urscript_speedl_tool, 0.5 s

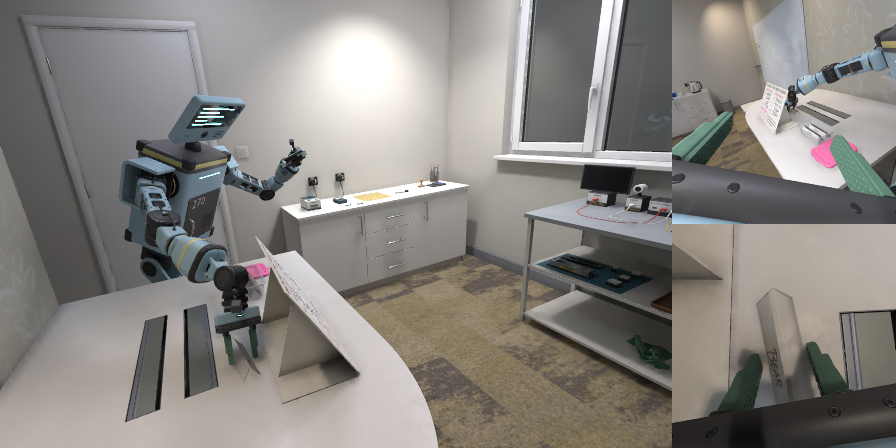R -289 560 724, 13 89 -43, -83 -14 -54, 51. L -237 157 1691, -5 7 -100, -92 39 7, 110. Base. Camera 580, -2 29 96, 100 8 0

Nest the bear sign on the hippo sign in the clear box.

speedl(in_tool([0.001, -0.001, 0.000, 0.00, 0.00, 0.00]), a=5) # right
rq_move(155) # right
speedl(in_tool([0.000, 0.000, 0.000, 0.00, 0.00, 0.00]), a=5) # left
rq_move(0) # left
set_base([0.000, 0.000, 0.000])
